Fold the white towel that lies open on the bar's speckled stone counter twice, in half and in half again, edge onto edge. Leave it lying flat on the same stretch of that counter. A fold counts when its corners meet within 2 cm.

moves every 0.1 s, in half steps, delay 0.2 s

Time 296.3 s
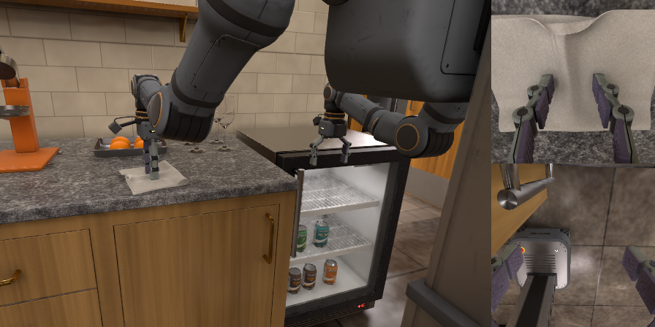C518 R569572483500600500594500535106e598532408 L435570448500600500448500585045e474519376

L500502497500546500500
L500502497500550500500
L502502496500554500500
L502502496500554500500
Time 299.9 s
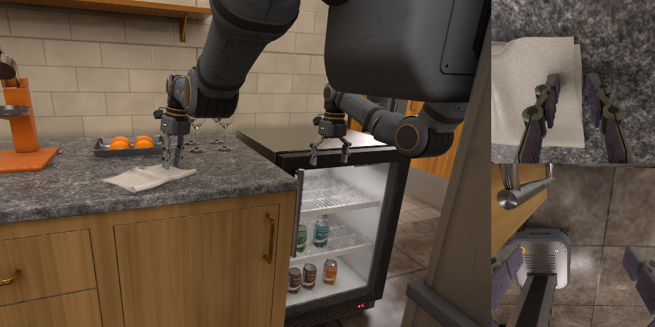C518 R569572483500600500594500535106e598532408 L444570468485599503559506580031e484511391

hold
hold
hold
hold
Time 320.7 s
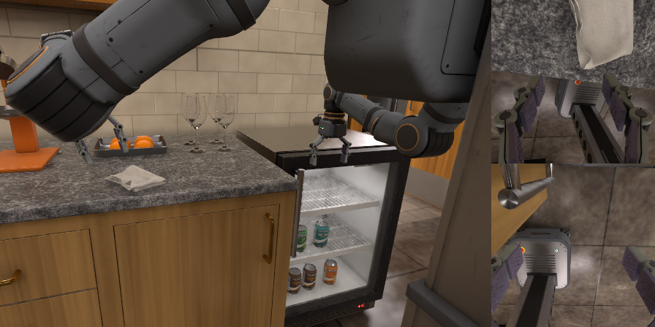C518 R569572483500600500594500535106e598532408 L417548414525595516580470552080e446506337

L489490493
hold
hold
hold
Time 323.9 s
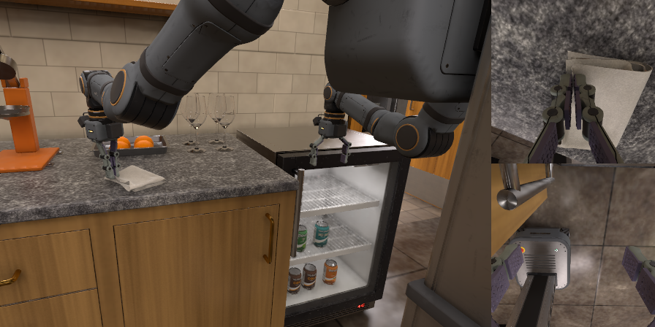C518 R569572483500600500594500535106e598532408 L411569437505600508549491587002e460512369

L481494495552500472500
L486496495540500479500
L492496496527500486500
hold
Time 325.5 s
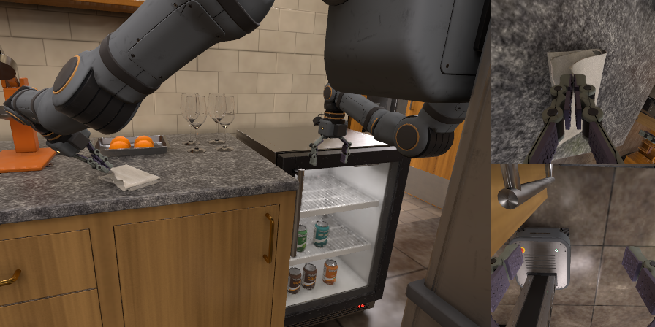C518 R569572483500600500594500535106e598532408 L406565437533574558536433565002e450510353

L498500497524496489500
L490502497532494485500
L488504497530492484500
L486504498527492486500
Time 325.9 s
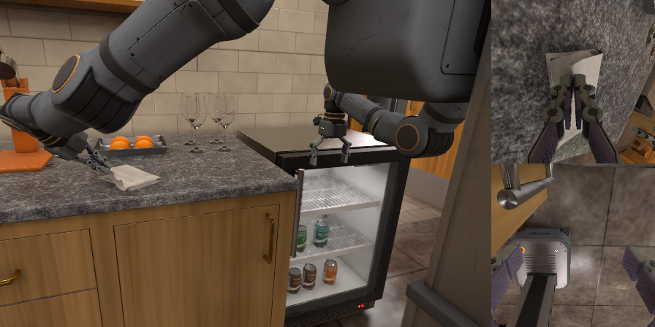C518 R569572483500600500594500535106e598532408 L406565437535568565532426559002e450510352

L490506500523492490500
L496502501515494493500
hold
hold
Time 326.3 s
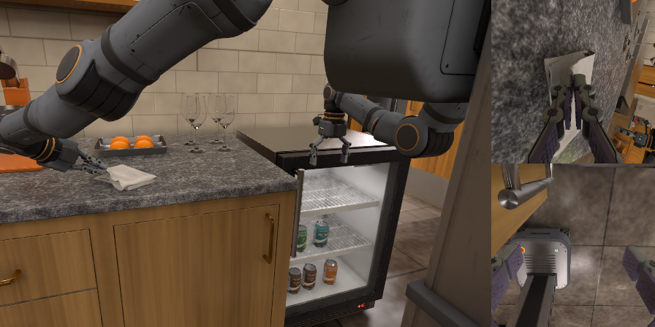C518 R569572483500600500594500535106e598532408 L403567437537553576523415548002e449506357

hold
hold
hold
hold
L506496498497500502512
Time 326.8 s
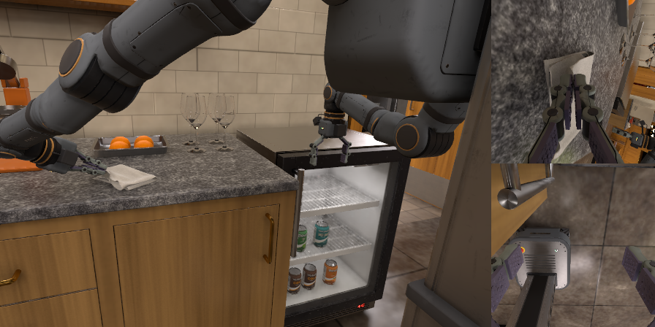C518 R569572483500600500594500535106e598532408 L403567437537551577522414546002e449504360

L505494496491500505500
L500486487483500508500
L497472477477500513540
L500448464476510518540
L510426457479522524540
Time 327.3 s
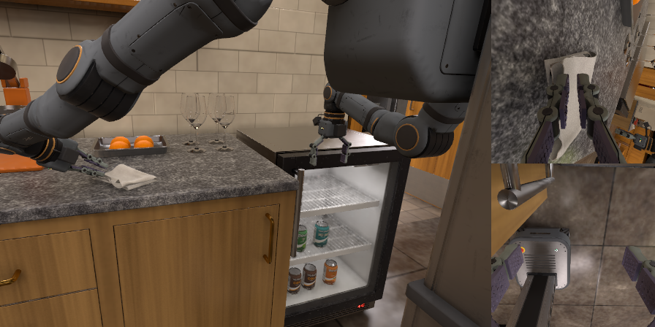C518 R569572483500600500594500535106e598532408 L402566437536556575524417551014e449507356

L517420444476536531540
L521426430473546537535
L524442423470552536500
L522454424471554531500
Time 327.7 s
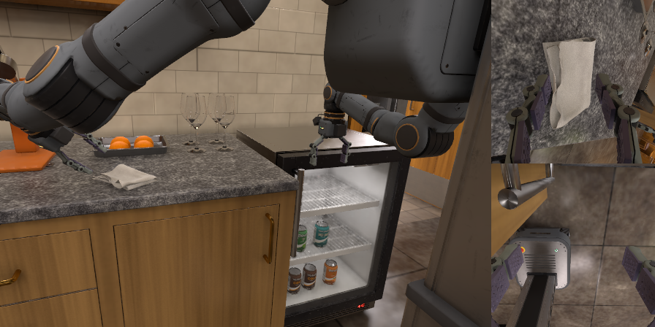C518 R569572483500600500594500535106e598532408 L403556430534571562541430559059e447507343

L519466434473552524500
L514474446478544517500
L508484465485530510500
L506490482
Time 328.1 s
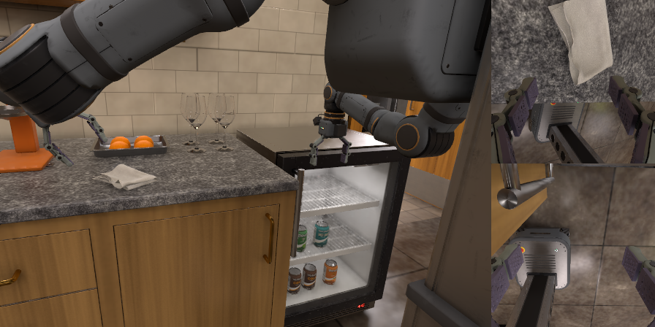C518 R569572483500600500594500535106e598532408 L406548417533587537570451552080e444503337

hold
hold
hold
L494506522495494507460
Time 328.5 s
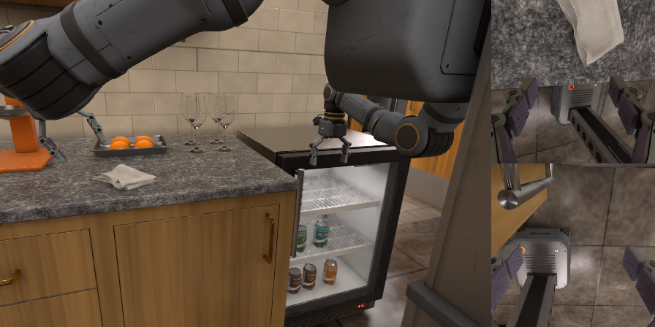C518 R569572483500600500594500535106e598532408 L407546413533590527579458545080e444503338

L484518548490486513460
L476532580484476522460
L471544596481470528460
L472552601482466532460
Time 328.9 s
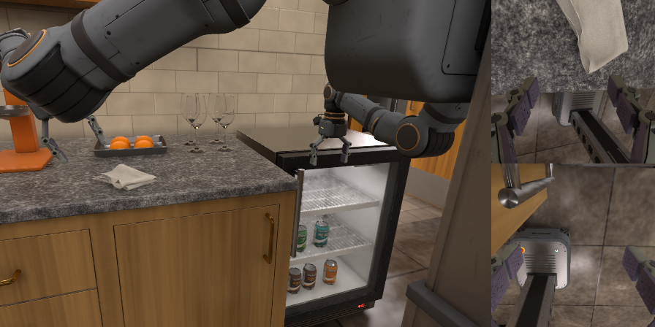C518 R569572483500600500594500535106e598532408 L405548418528593525578463550074e445504343

L474558594483468534469
L480562572486470531500
L487562548490476526500
L492556522494484518500
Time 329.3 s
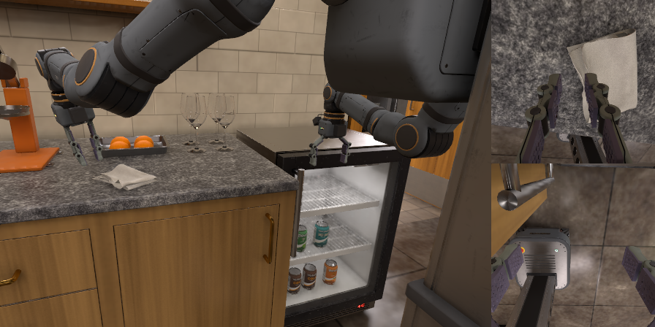C518 R569572483500600500594500535106e598532408 L399558435508598518571482568024e452506364

L497544505
L496534495
L497524492502498503476
L498514494501500502500
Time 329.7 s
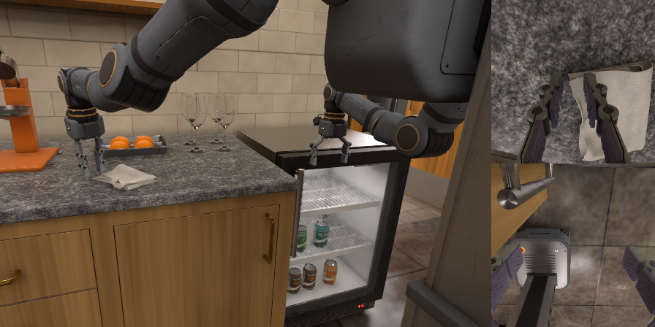C518 R569572483500600500594500535106e598532408 L398569439497599514566491575024e456505373

L501506494
hold
hold
hold
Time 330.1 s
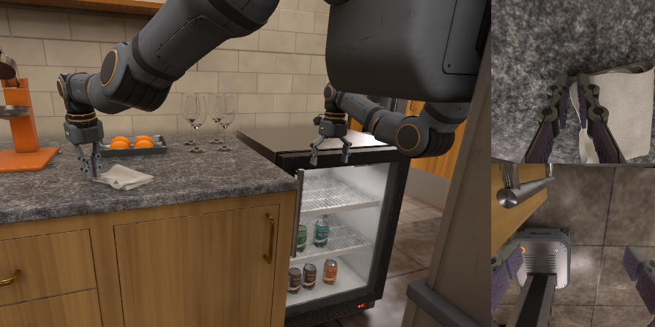C518 R569572483500600500594500535106e598532408 L397570439497599515566491575002e456505373

hold
hold
L502502496503500498500
L499498493516500485500
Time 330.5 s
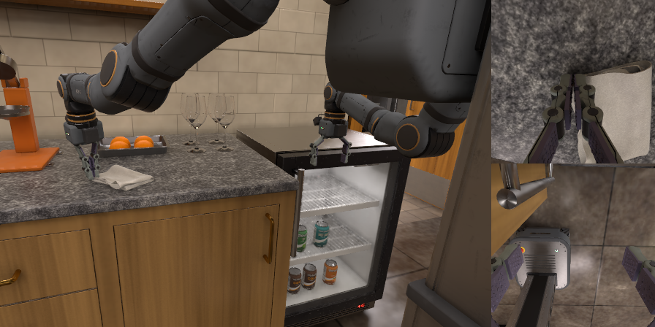C518 R569572483500600500594500535106e598532408 L397570439497599515566491575001e456505373

L497492492530500474513
L497490492529500475500
hold
hold
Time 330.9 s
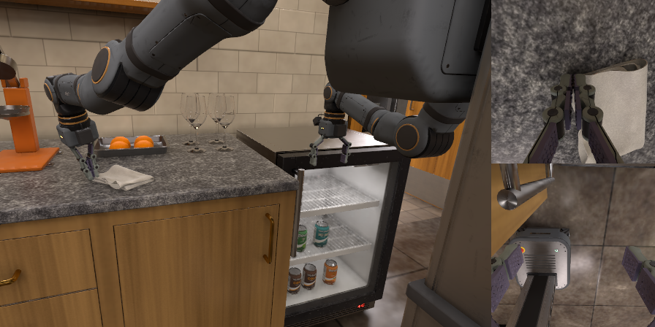C518 R569572483500600500594500535106e598532408 L396570438506597525565477573001e454504370

hold
hold
L502494496
L499480493
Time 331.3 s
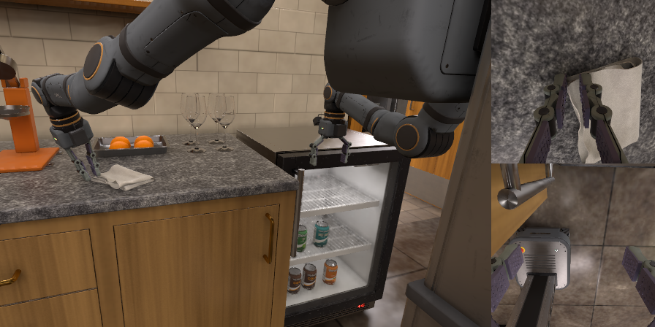C518 R569572483500600500594500535106e598532408 L396569438510595529564471572015e452503369

L499458486502500499540
L510422461502510496540
L527398433501522492540
L540398405505536486540
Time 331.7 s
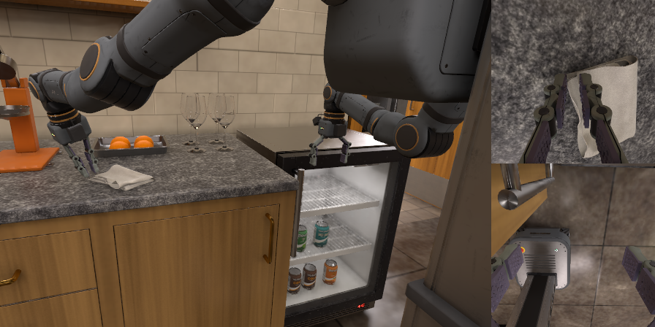C518 R569572483500600500594500535106e598532408 L396565437510595530564471571015e452504367

L545418391505544481540
L540444395505544481540
L533460413506536482540
L522476444504524489540
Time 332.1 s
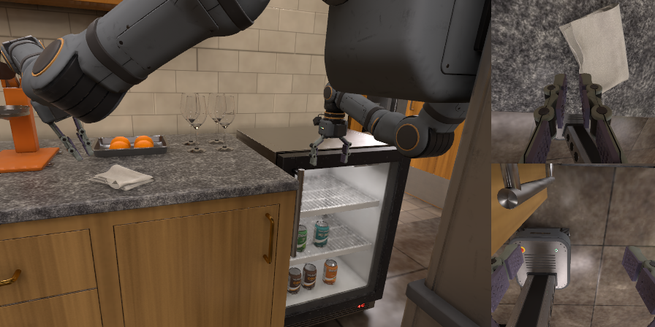C518 R569572483500600500594500535106e598532408 L402549421523593529574464556015e447505350

L512488473502512493540
L505494491500504497537
hold
hold
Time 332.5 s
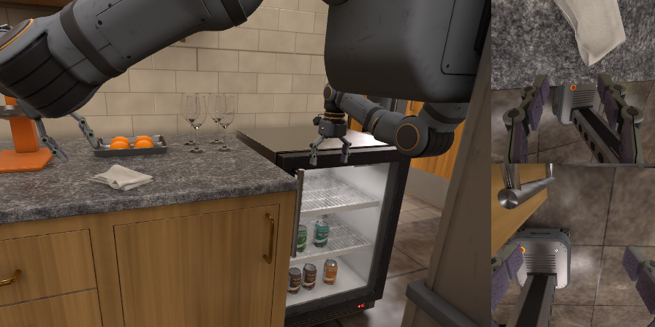C518 R569572483500600500594500535106e598532409 L405546412533591527579458545071e443502339

hold
hold
hold
L505502519497494505460
L508506542493488511460
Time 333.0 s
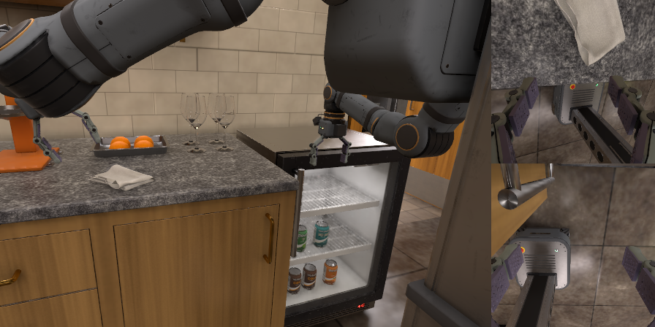C518 R569572483500600500594500535106e598532408 L405546412533591527579458545080e443502339

L509510569489480519460
L511510585489476524500
L511514595489472529460
L511516598488470530460
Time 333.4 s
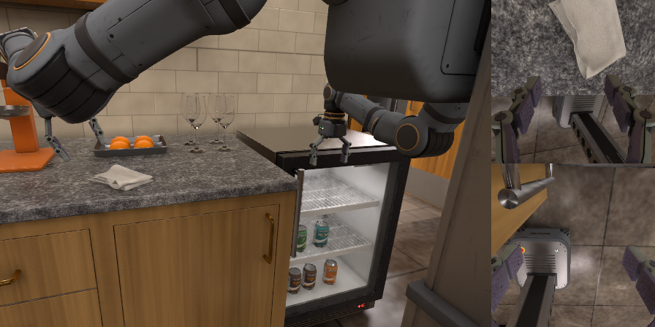C518 R569572483500600500594500535106e598532408 L405547420525594525577466553066e445505345

L511520598491468530460
L511524598492468532460
L510530594493470531500
L511534585495472529500
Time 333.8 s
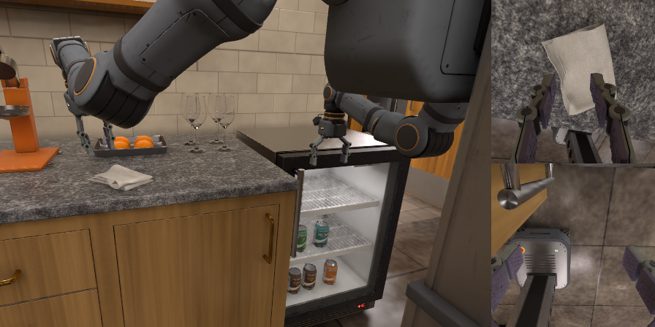C518 R569572483500600500594500535106e598532408 L407551438504598521571482569040e453509360

L511540565497474525500
L510544545498478524500
L504546522
L501548504
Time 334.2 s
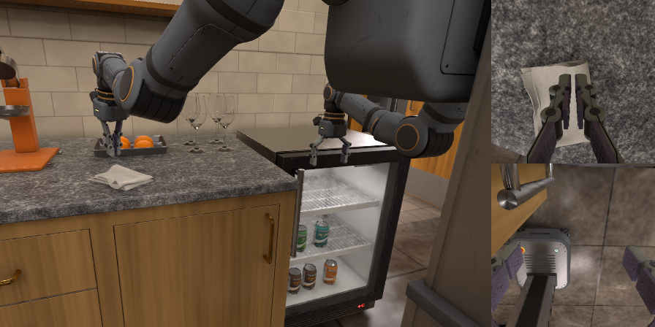C518 R569572483500600500594500535106e598532408 L408558452485598516560496580000e462510375

L498542494
L498536491
L499526493
L502516493
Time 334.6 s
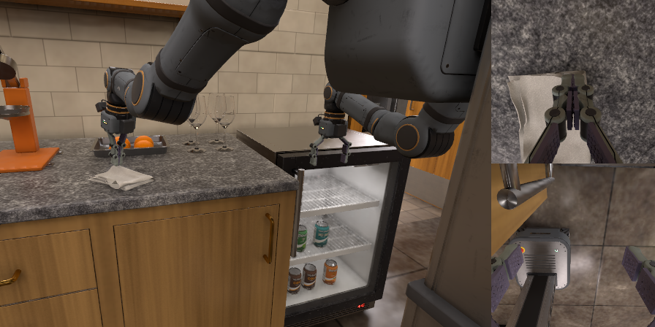C518 R569572483500600500594500535106e598532408 L408566454480597516557499582000e466511378

L502496496
L502478496
L502458496
L501442492500500500540
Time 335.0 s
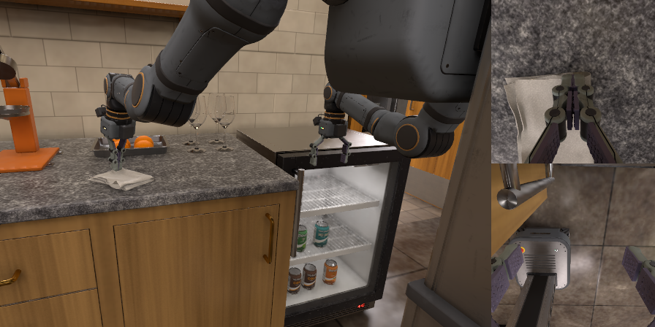C518 R569572483500600500594500535106e598532408 L408568453480597516557499582000e466512377

L508426458500510490540
L511416420503520478540
L506424381507534467540
L496440358509544460540
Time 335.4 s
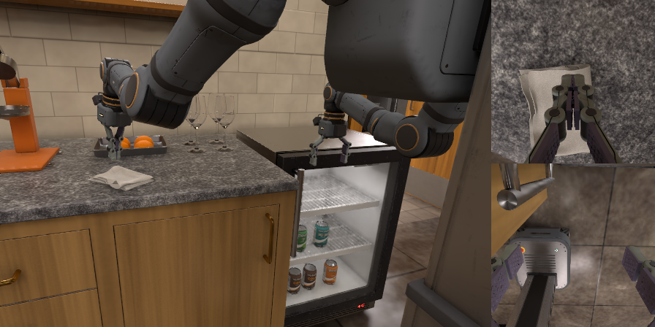C518 R569572483500600500594500535106e598532408 L408558450483597516559497581002e464513375

L487458357513548455540
L485468367514548453540
L484476388516542459534
L487482409515534468500
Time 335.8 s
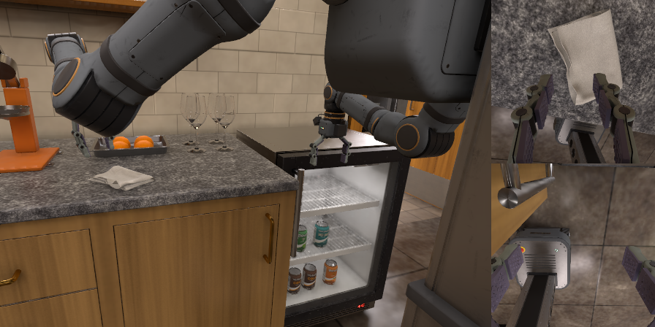C518 R569572483500600500594500535106e598532408 L407549427510597523574477563053e451511352

L493488442511522479500
hold
hold
hold
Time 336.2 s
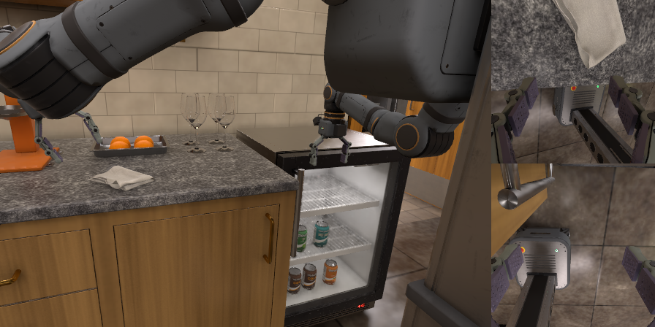C518 R569572483500600500594500535106e598532409 L405546413532591527579458545080e444502339

hold
hold
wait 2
L505498496
hold
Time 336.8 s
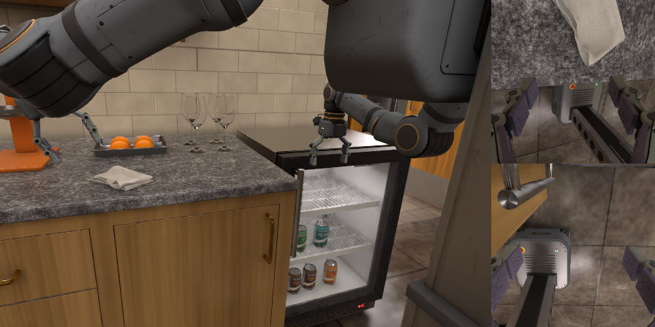C518 R569572483500600500594500535106e598532408 L405546412533590527579458545080e443502339

hold
hold
hold
hold
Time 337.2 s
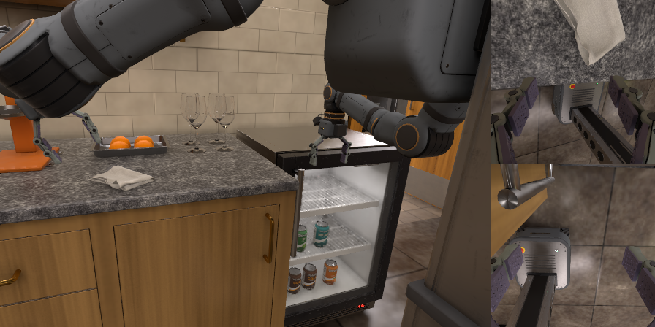C518 R569572483500600500594500535106e598532408 L405546412533590527579458545080e443502339

hold
hold
hold
hold
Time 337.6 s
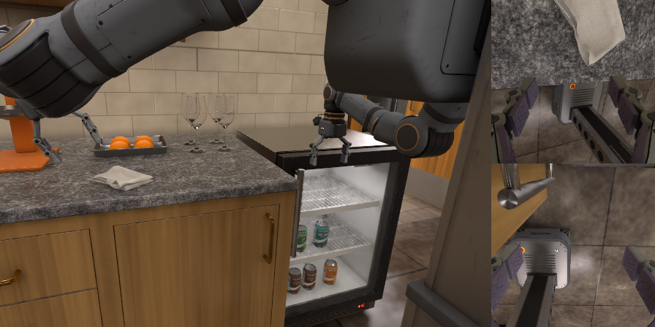C518 R569572483500600500594500535106e598532408 L405546412533590527579458545080e443502339

hold
hold
hold
hold
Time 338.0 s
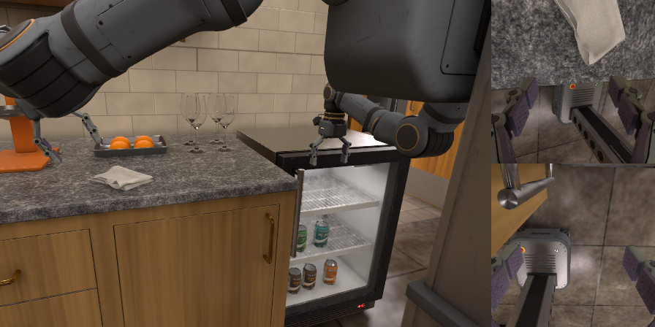C518 R569572483500600500594500535106e598532408 L405546412533590527579458545080e443502339

done
